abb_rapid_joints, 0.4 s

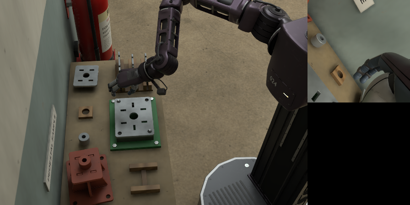R joints 104 58 -127 119 27 -74 92, 523 -287 115, 19 -31 -93, 94 -21 26, 43, tips 13 12 104, 20 66 105, 6 69 105, -8 33 56, -18 33 50. Torso joints 688. Base. Camera 797 554 1088, -28 -59 -76, -91 41 1
MoveAbsJ [103.6,57.7,-126.8,118.9,26.5,-73.8,91.8], vmax, fine, tool0;
g_MoveTo 43.2;
Set_thumb [12.6,11.9,104.4];
Set_index [20.1,66.2,105.2];
Set_middle [5.6,69.2,105.1];
Set_ring [-8.3,33.3,55.5];
Set_little [-17.8,32.9,50.0];
Set_torso [688.2];
Set_base [0.0,0.0,0.0];

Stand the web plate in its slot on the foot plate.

MoveAbsJ [112.9,77.3,-124.7,114.3,44.9,-59.7,68.0], vmax, fine, tool0;
g_MoveTo 22.4;
Set_thumb [12.5,22.2,104.4];
Set_index [20.1,55.7,105.2];
Set_middle [5.5,56.9,105.1];
Set_ring [-8.3,33.3,56.1];
Set_little [-17.9,33.0,50.6];
Set_base [-0.1,0.0,0.0];
